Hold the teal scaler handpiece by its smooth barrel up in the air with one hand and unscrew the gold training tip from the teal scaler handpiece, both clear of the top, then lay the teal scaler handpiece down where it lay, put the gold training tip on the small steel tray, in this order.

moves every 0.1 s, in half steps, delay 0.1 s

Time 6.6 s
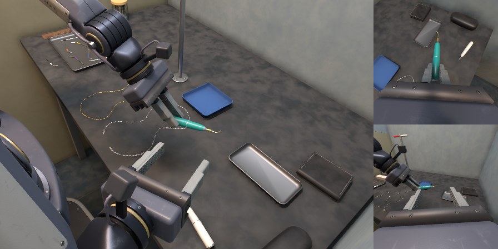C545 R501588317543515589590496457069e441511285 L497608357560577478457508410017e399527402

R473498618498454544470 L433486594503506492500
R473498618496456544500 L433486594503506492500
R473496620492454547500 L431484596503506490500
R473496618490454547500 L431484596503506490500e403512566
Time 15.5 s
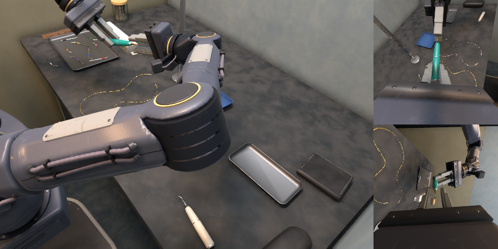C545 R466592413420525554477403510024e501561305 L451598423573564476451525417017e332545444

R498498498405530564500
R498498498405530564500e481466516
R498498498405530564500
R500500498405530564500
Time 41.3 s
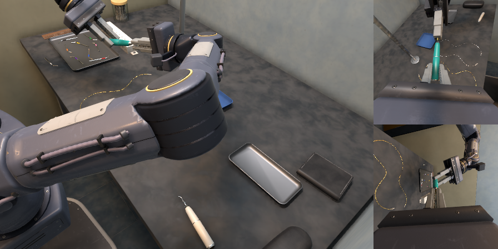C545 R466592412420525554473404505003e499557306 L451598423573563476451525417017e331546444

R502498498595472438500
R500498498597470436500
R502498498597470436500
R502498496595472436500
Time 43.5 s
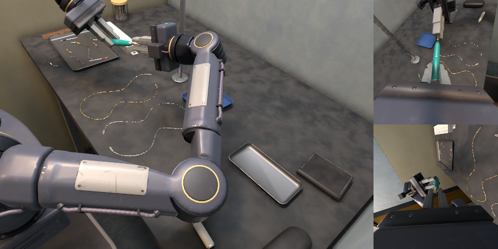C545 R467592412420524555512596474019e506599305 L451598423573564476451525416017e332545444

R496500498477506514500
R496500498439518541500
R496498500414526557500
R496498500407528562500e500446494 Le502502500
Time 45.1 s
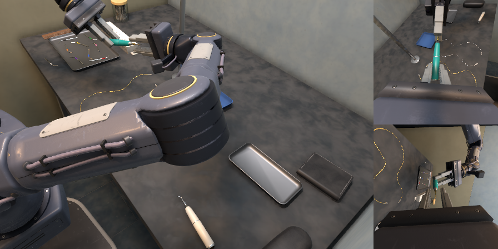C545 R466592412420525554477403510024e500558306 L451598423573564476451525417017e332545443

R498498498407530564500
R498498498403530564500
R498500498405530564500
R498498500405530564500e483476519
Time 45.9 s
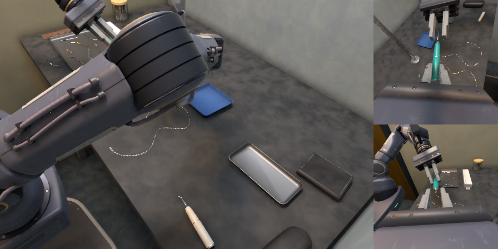C545 R466592413420525554559517579024e491543313 L451598423573564476451525417017e332545443

R498498498403530564500
R498498498407528564500
R498500498405530564500
R500500500405530564500e487490515
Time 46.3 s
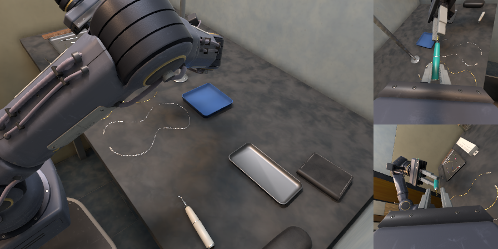C545 R466592412420525554544585527024e486538318 L451598423573564476451525417017e332545443

R498498498424524550476
R500498498464510523500
hold
R498500498500500500500
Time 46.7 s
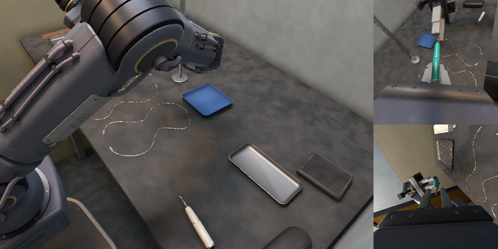C545 R466592413420525554512596474024e484536320 L451598423573564476451525417017e332545443

hold
hold
hold
hold
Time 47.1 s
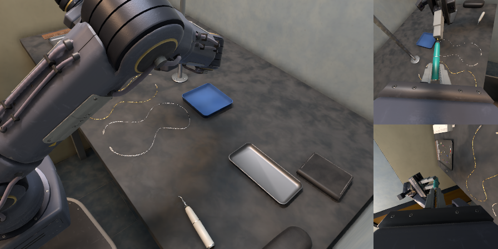C545 R466592412420525554512596473004e484536320 L451598423573564476451525417017e331545443

R500498498521494486500
R500498498557482461500
R500498498582474445500
R500498498590472443500
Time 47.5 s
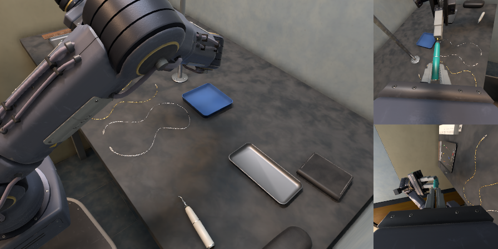C545 R466592412420525554527596494003e485537319 L451598423573564476451525417017e331545443

R500498498592472441500
R500498498592472441500e521522480
R500498498593472438500
R500498498592472441500
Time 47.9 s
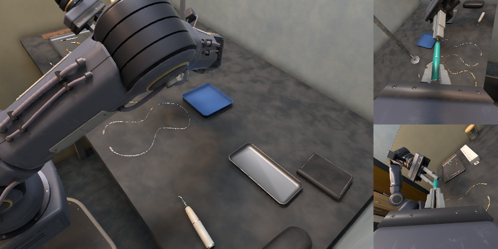C545 R466592412420525554557557559003e489540316 L451598423573563476451525417017e331545444

R500496498592472441500
R500496498590472441500
R500498498593472438500e522532480
R500498498591472439500
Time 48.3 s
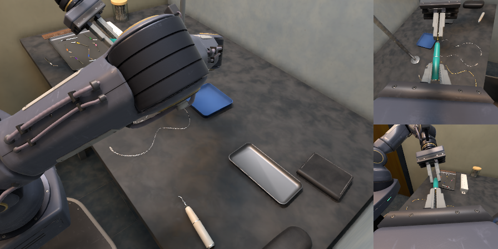C545 R466592412420525554550479584003e492545312 L451598423573563476451525417017e331546444

R500498498592470441500
R500498498590470441500
R500498498592472441500
R502498496592472441500e522544480
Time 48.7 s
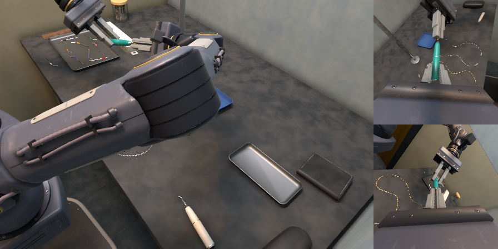C545 R466592412420525554508415552003e497552308 L451598423573563476451525416017e331546443

R502498496593472438500
R502498498591472439500
R500498498591472439500
R502498498592472441500
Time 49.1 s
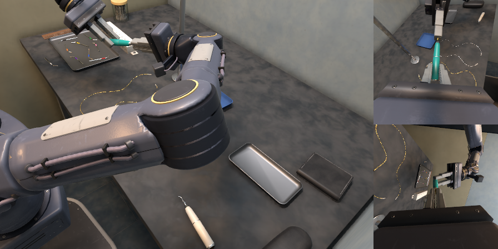C545 R466592412420525554461410483003e501561304 L451598423573564476451525417017e332545444

R502498496593472438500e519562490
R502498498592472441500
R502498498591472439500
R502498498590472441500
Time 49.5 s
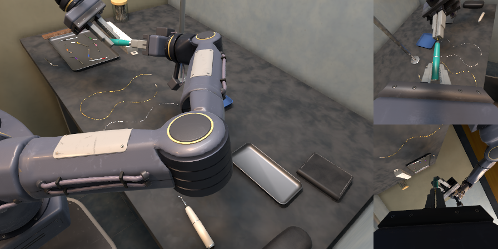C545 R466592412420525554441467427003e505573302 L451598423573563476451525417017e332545444

R502498496590472441500
R502498496592472441500
R502498498590474441500
R502498498591472439500
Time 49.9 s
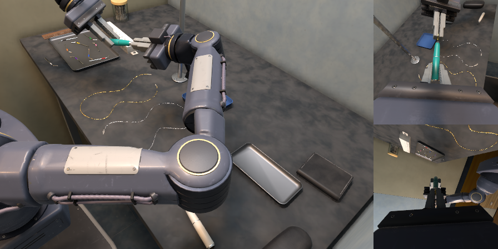C545 R466592412419525554461547420003e507585303 L451598423573563476451525417017e332545444

R502498498572478452500
R502498498534490479500
R502498496510498495500
R502498496
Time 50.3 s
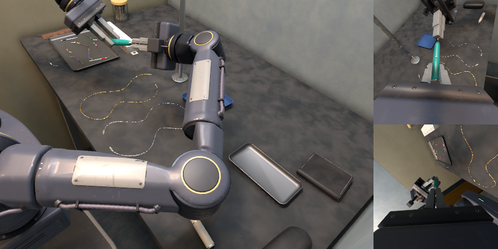C545 R466592412420525554494587451003e507594304 L452598423574563476451525416017e332545444

hold
R502498498
hold
R502498498498500500521
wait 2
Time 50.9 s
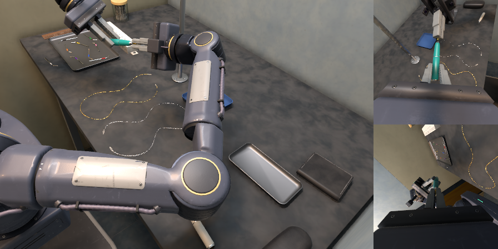C545 R466592412420525554494587452003e507594304 L452598423573563476451525416017e332545444

hold
hold
hold
R496500498479506516500
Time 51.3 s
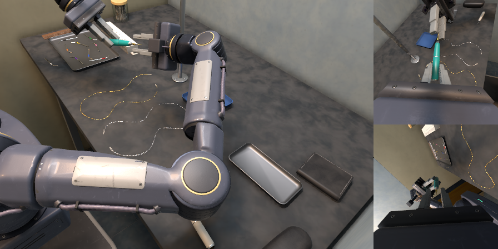C545 R467592412420525554494587451024e507594304 L451598423573564476451525417017e332545443

R496500498441518541500
R496500500412528557500e500450494
R496498500405530562500 Le502504502
R496500500405528564500
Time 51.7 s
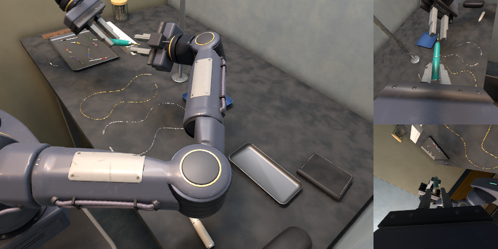C545 R467592412420525554467557425024e507587303 L451598423573564476451525417017e332545444

R496500500407528564500
R496496500405530564500
R496498498405530564500
R498500498407530562500
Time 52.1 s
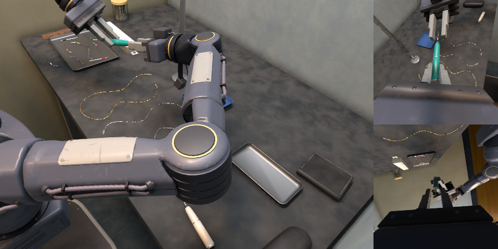C545 R466592412420525554441474424024e505575302 L451598423573564476451525417017e332545444

R498500498405528564500
R498498498405528564500
R498498500405528564500
R498498498405530564500
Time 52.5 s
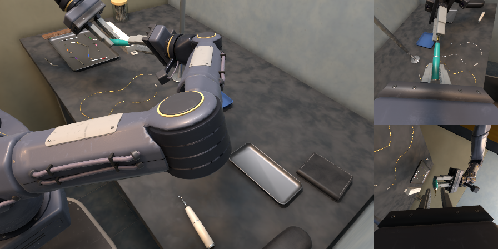C545 R466592412420525554459411479024e501562304 L451598423573564476451525417017e332545444

R500500498407530562500
R500498498426522548476
R498498500464512525500
hold
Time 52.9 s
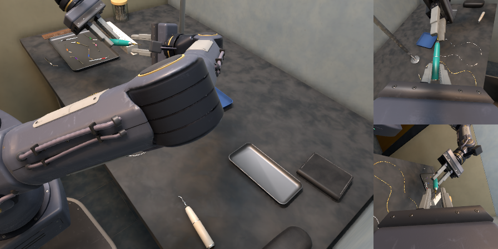C545 R466592412420525554503411546024e497552308 L451598423573564476451525417017e332545444

R500500498500500500500
hold
R498498498
hold
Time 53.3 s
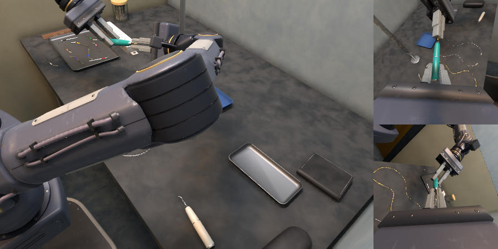C545 R466592413420525554506413549004e497552308 L451598423573564476451525416017e332545444

hold
R498498498523494486500
R500498498561482461500
R500498496586472443500e523546484
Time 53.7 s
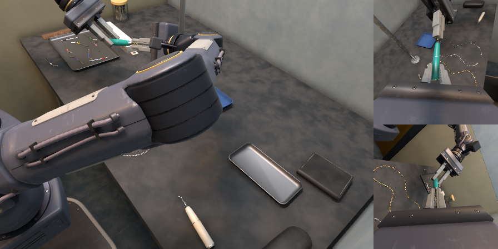C545 R466592413420525555501410543003e497553307 L451598423573564476451525417017e331546444

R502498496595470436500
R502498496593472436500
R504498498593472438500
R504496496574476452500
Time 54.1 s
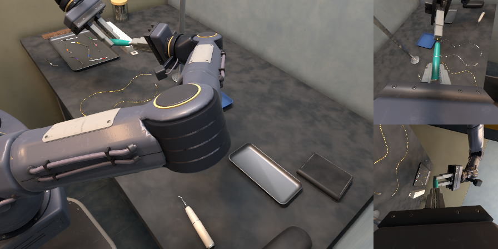C545 R466592412420525554456414475003e502562304 L451598423573564476451525417017e332546444

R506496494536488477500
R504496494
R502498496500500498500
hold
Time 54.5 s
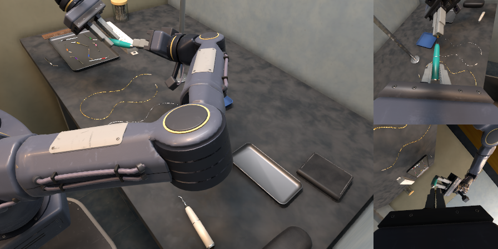C545 R468591411419524554444439444003e503568302 L451598423573564476451525417017e332545444

hold
hold
hold
R513494489
R530490478498502500500 L500498496
